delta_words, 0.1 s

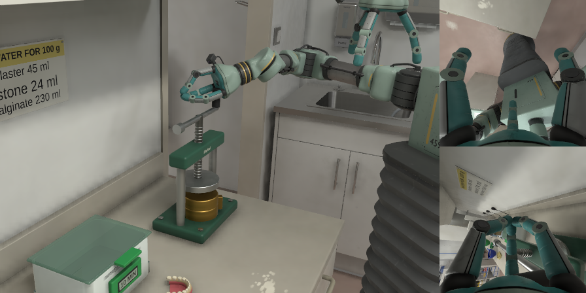R -77 313 1197, -89 29 -35, 27 96 11, 0, tips 0 -9 146, 4 4 146, -9 2 147. L 331 158 985, 0 100 0, -33 0 94, 142, tips 0 82 147, 71 -41 147, -71 -41 147. Camera 643, 1 36 93, 100 -4 0

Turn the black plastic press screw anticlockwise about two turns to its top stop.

R right 18 up 21 near 3 tipaway 0t500503499i496496498m507500497 L left 2 tipaway 0
